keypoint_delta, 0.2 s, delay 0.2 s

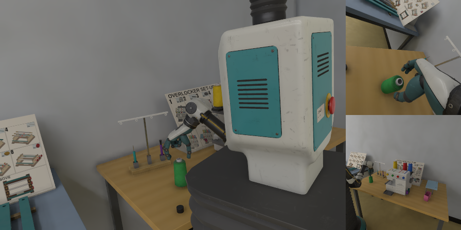R -20 424 984, 0 100 0, -99 0 17, 66, tips 15 7 125, 24 87 126, 6 87 125, -10 40 66, -21 39 60. Base. Camera 1277, -3 25 97, 99 10 0

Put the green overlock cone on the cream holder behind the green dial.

R499539499494500503510500502t500506500i500496500m500494500r500500500l500500500 B500500500
